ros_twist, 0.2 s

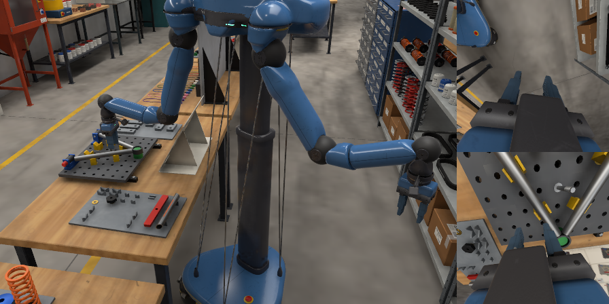R 255 -603 146, 0 -1 -100, -83 -56 1, 43. L 38 745 286, 0 1 -100, 0 100 1, 47. Base. Camera 1098 996 1028, -63 -61 -48, -68 73 -2

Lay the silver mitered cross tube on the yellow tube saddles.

right_twist: {linear: {x: 0.097, y: 0.216, z: -0.015}, angular: {x: -0.01, y: 0.00, z: 0.75}}
right_gripper: {position: 0.043}
left_twist: {linear: {x: 0.000, y: 0.000, z: 0.000}, angular: {x: 0.00, y: 0.00, z: 0.00}}
left_gripper: {position: 0.047}
cmd_vel: {linear: {x: 0.000, y: 0.000}, angular: {z: 0.00}}
